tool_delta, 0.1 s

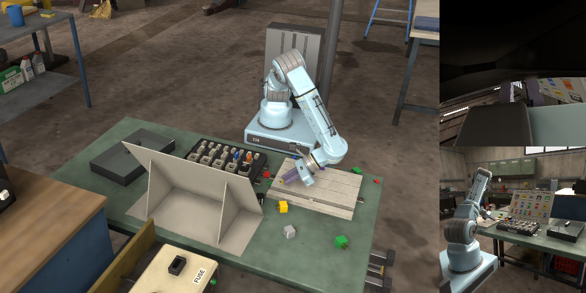R 230 911 1162, -82 57 -8, 11 1 -99, 18. Base. Camera 941, 0 56 83, 100 1 0

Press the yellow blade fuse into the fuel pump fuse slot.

R491499494501501501482 B500500500
